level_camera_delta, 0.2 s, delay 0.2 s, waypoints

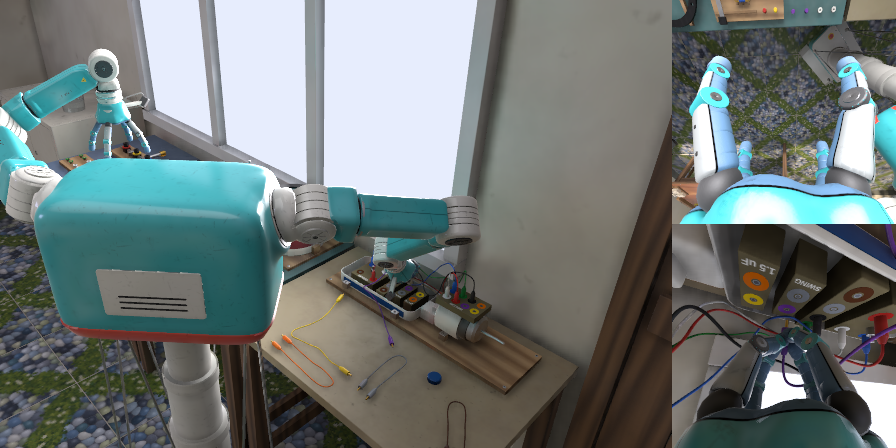R 223 944 1324, 38 76 54, -44 -36 82, 1, tips 0 0 122, 6 0 125, 0 14 122, -12 0 121. L -557 572 1367, 0 100 1, 100 0 -5, 126, tips 0 73 123, 73 0 123, 0 -73 123, -73 0 123. Base. Camera 1046, 1 50 87, 100 -2 0

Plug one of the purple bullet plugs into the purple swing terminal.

R500500500500500500499t500523481i463500466m500469477r529500477 L500500500499500500500
